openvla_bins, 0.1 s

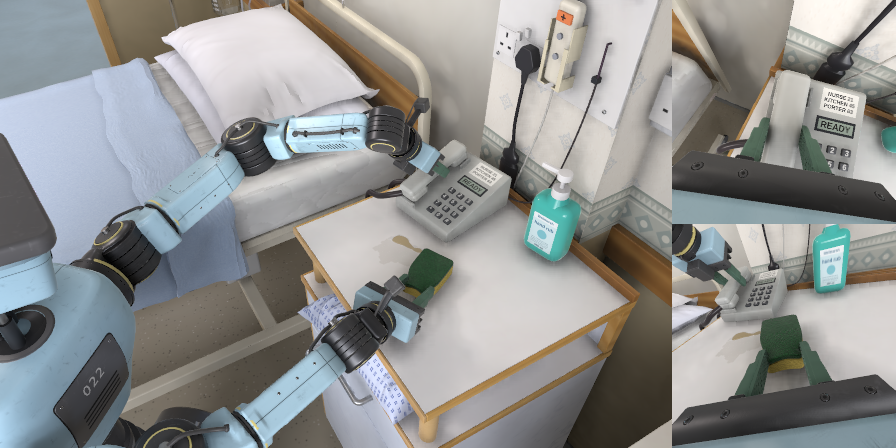R 146 116 1008, 59 -33 73, 80 38 -47, 44. L 211 -123 1175, 58 24 78, 61 51 -61, 40. Camera 812, -6 -72 -69

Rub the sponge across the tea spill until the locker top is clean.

129 128 128 128 128 128 99 128 128 128 128 128 128 79
